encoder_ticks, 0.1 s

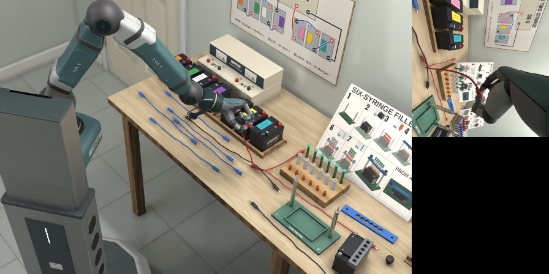R joints 73 24 121 -27 -63, 212 -595 1047, -34 -71 -62, 88 -47 4, 0, tips 18 35 105, 19 55 108, 6 45 62. Torso joints 677. Base. Camera -1095 -720 2226, 71 15 -68, 22 -98 2
2881,2322,3421,1736,1334,0,18,35,105,19,55,108,6,45,62,677,0,0,2048

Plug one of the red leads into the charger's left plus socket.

2864,2244,3394,1842,1334,0,20,42,102,20,47,103,6,45,63,677,0,0,2048
